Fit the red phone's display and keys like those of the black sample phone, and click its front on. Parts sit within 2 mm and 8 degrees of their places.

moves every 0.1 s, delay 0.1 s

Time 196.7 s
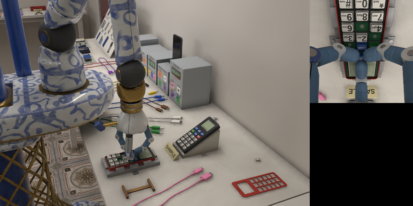C526 R485632434500600500514500599008t500488632i511506632m490506633e471493454

R500501500
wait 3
Rt500508494i489494492m512493491
Rt500503498i496498497m504498497
Rt500499500i501500500m499500500
Rt500498500i501501500m499501500
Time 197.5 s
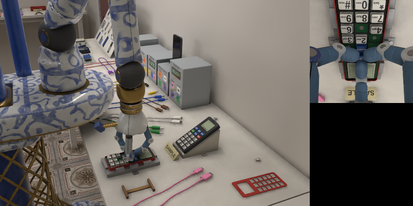C526 R485633434500600500514500599008t500488632i511506632m490506633e471493454

Rt500497500i502501500m498501500
Rt500496500i504502500m496502500
Ri503502500
hold
Rm499501500
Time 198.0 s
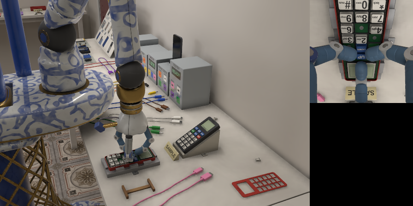C526 R485633434500600500514500599016t500484632i514507632m486508632e471493454

hold
hold
R503494500500501500500
R508488500500502500500
R520484501500505500500
R532483500500509500500
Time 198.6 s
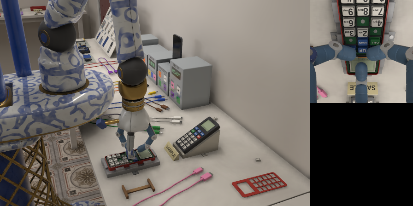C526 R487630434500600500516500599018t500483632i514508632m486508633e470492456

R546483499500512500500
R555484498500514500500e521507526
R559488497500515500500
R561491495499516499500
R561495493499516499500
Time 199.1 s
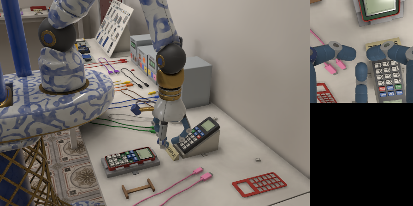C526 R513622433499600500539500592018t500483632i514508632m486508633e479494468

R562498492500515499500
R562501492500515499500
R561502493500516499500
R561504496500516499500
R561507500499516499500
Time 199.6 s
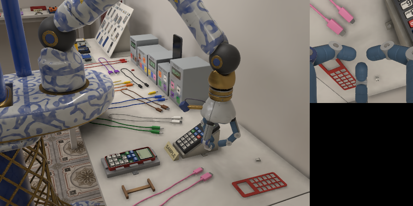C526 R542621430499600500561500579018t500483632i514508632m486508633e494509471

R560511505499515498500e527548502
R555513509500514498500
R545514511500512498500
R534514510500510499500
R522511507500507499500
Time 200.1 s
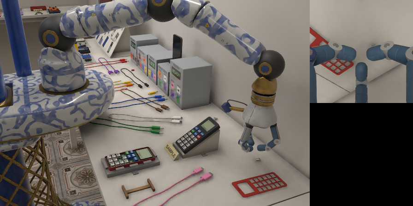C526 R573627434499600500580501560018t500483632i514508632m485508633e506534471

R514508504500504498500
R508505501500502498500
R504504500
R501503500
R500502500
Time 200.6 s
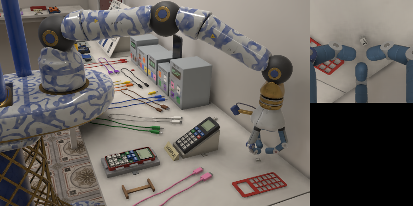C526 R578630436500600500583500555018t500483632i514508632m485508633e508544470

hold
hold
R500498500500508500500
R500495501500517500500
R499492501500525500500
R499492502500530500500
